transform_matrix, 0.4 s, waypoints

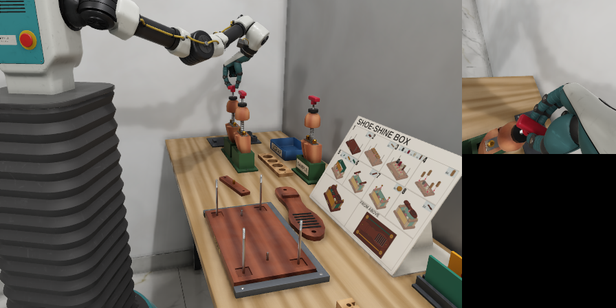R 538 -454 303, 0 0 -100, 37 93 0, 17, tips 14 29 125, 24 61 126, 7 61 126, -10 40 66, -21 39 59. Base. Camera -978 -707 536, 93 16 -33, 17 -99 -1
matrix: -0.927 0.374 0.002 0.538 0.374 0.927 0.002 -0.454 -0.001 0.003 -1.000 0.303; gripper: 0.017; thumb: 0.014 0.029 0.125; index: 0.024 0.061 0.126; middle: 0.007 0.061 0.126; ring: -0.010 0.040 0.066; little: -0.021 0.039 0.059
base: 0.000 0.000 0.000

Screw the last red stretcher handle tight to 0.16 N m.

matrix: -0.648 0.762 -0.003 0.537 0.762 0.648 0.001 -0.455 0.003 -0.001 -1.000 0.302; gripper: 0.000; thumb: 0.017 0.051 0.117; index: 0.023 0.053 0.122; middle: 0.006 0.051 0.121; ring: -0.010 0.040 0.063; little: -0.021 0.039 0.057
